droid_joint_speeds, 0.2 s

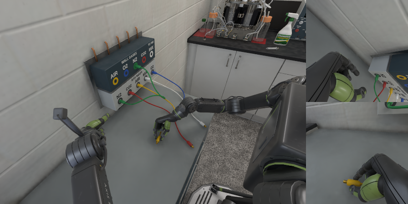R joints 33 22 -47 104 46 -53 53, 468 59 38, -17 69 -70, 97 24 1, 3, tips 16 34 124, 16 60 125, 7 45 63, -10 43 56, -22 41 51. L joints 119 68 -116 99 -70 35 -79, 576 252 284, 32 -91 -26, -68 -42 60, 17, tips 15 -24 124, 15 -69 125, 7 -43 74, -10 -40 66, -21 -39 59. Torso joints 418. Base. Camera 191 441 694, 47 -59 -66, -80 -59 -4

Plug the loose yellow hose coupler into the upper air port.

[0.03, 0.01, 0.02, 0.06, 0.01, -0.07, 0.04, 1.00, 0.000, 0.000, 0.000, 0.000, 0.000, 0.000, 0.000, 0.000, 0.000, 0.000, 0.000, 0.000, 0.000, 0.000, 0.000, 0.00, 0.00, 0.00, 0.00, 0.00, 0.00, 0.00, 0.83, 0.000, 0.000, 0.000, 0.000, 0.000, 0.000, 0.000, 0.000, 0.000, 0.000, 0.000, 0.000, 0.000, 0.000, 0.000, 0.000, 0.000, 0.000, 0.00]
